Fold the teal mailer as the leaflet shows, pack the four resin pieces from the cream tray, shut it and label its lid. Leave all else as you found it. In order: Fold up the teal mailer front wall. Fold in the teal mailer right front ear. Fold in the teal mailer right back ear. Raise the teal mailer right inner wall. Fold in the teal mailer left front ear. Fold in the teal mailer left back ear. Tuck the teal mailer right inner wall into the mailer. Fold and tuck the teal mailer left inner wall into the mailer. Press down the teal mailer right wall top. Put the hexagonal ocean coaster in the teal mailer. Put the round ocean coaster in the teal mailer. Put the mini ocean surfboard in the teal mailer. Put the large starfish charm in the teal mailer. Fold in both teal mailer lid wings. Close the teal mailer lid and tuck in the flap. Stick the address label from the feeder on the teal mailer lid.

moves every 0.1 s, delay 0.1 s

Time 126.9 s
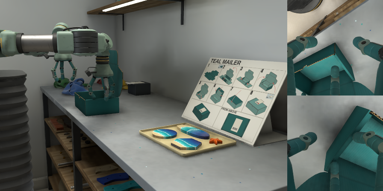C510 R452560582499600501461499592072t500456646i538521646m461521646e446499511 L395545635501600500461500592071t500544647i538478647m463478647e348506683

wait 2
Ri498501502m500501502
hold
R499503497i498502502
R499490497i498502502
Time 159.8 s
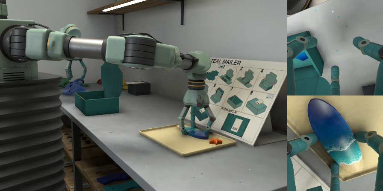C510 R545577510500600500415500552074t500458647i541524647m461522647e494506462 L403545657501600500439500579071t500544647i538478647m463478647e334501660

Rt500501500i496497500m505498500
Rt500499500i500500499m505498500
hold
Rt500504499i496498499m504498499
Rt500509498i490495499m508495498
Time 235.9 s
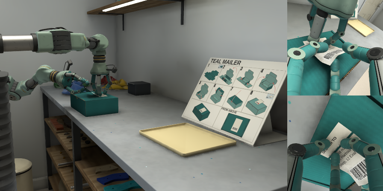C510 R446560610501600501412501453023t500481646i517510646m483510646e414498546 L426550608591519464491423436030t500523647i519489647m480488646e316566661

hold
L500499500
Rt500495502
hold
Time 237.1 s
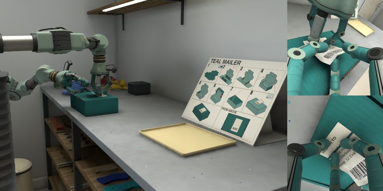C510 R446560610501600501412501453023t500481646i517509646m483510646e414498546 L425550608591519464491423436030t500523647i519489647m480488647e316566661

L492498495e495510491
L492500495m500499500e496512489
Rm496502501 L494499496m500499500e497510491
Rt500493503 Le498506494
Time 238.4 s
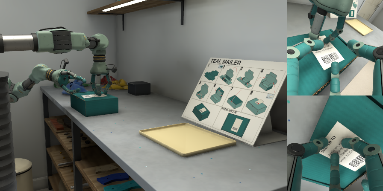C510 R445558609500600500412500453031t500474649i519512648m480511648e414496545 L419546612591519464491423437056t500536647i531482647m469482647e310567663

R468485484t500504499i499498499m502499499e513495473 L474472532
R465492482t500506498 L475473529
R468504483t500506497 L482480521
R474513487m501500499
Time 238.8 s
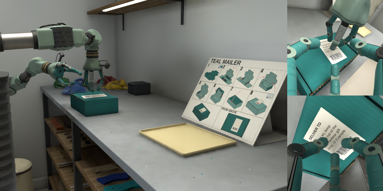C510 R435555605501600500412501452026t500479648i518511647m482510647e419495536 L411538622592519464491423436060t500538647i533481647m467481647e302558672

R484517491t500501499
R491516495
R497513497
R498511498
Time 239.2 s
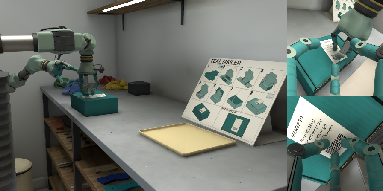C510 R431559603500600500412500453024t500480647i518510647m483510646e420498533 L411537623591519464491423437060t500538647i533481647m467481647e301557673

R499508498
R499507498
hold
hold
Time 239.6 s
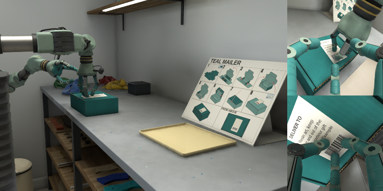C510 R431560603501600501412501453024t500480646i518510647m483510646e420499533 L410537623591519464491423436060t500538647i533481647m467481647e301557673

hold
Ri499499500
Rt500499501
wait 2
R499494498
R499481497t500493501i504501500m495502500
R500464492t500483501i513507500m487507500
R501451484t500478500i519511500m481510500
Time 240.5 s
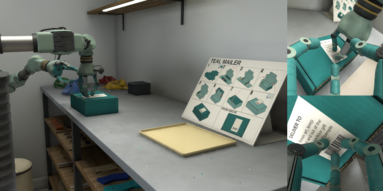C510 R431558603500600500412500453029t500476647i519510646m481511646e420496533 L411537623591519464491423437060t500538647i533481647m467481647e301557673

R502453469t500478499i521512500m480512500
R503461456
R505470446t500494500i508505500
R506475442
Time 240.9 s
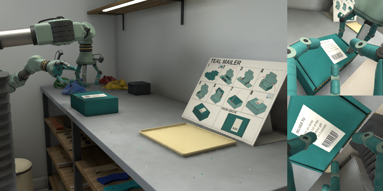C510 R432544594500600500412501452077t500452646i540523647m461523646e422487521 L410537623591519464491423437060t500538647i533481647m467481647e301557673

R507477440
R506477440
R506478440
R505479443
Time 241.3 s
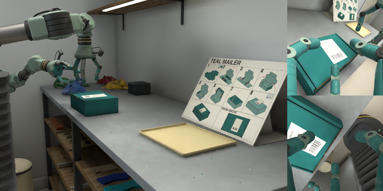C510 R434537575500600501412501452080t500452647i541524647m459524646e423482503 L411537623591519464491423436060t500538647i533481647m467481647e301557673

R504485459
R502490477
hold
R499498498
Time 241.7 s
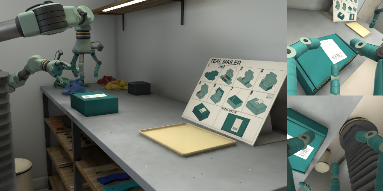C510 R436533562500600501412500452080t500452647i541524647m459524646e422480493 L410537622591519464491423436060t500538647i533481647m467481647e301557673

hold
hold
L499498499
hold
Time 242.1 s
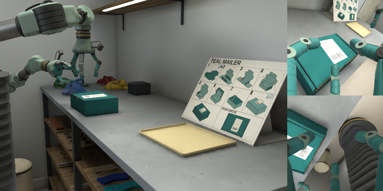C510 R436532562500600500412500452080t500452647i541524647m459524646e422480493 L411537623591519464491423437060t500538647i533481647m467481647e301557673

hold
hold
hold
hold
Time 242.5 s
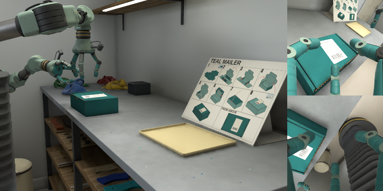C510 R436532562500600500412500452080t500452647i541524647m459524646e422480493 L411537623591519464491423436060t500538647i533481647m467481647e301557673

hold
hold
hold
hold
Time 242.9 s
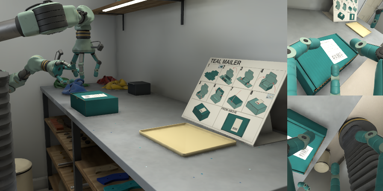C510 R436532562500600500412500452080t500452647i541524647m459524646e422480493 L411537623591519464491423436060t500538647i533481647m467481647e301557673

done
